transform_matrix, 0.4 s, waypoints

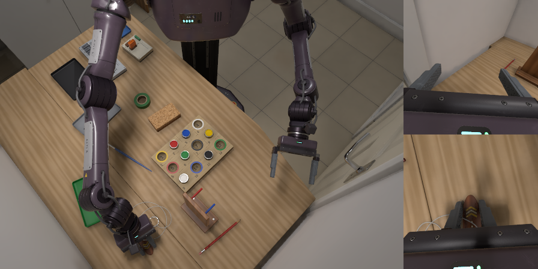R 728 -227 15, 41 23 -88, 49 -87 0, 31. L 565 241 128, 93 -25 -28, -24 -97 6, 110. Base. Camera 781 -39 1035, -39 1 -92, 8 100 -2
right matrix: 0.768 0.488 0.415 0.728 0.429 -0.873 0.232 -0.227 0.475 0.000 -0.880 0.015; gripper: 0.031
left matrix: 0.288 -0.241 0.927 0.565 -0.010 -0.968 -0.249 0.241 0.958 0.062 -0.282 0.128; gripper: 0.110
base: 0.000 0.000 0.000

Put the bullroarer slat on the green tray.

right matrix: 0.777 0.464 0.425 0.718 0.426 -0.885 0.187 -0.239 0.462 0.036 -0.886 0.066; gripper: 0.023
left matrix: 0.288 -0.241 0.927 0.565 -0.011 -0.968 -0.249 0.241 0.958 0.062 -0.281 0.128
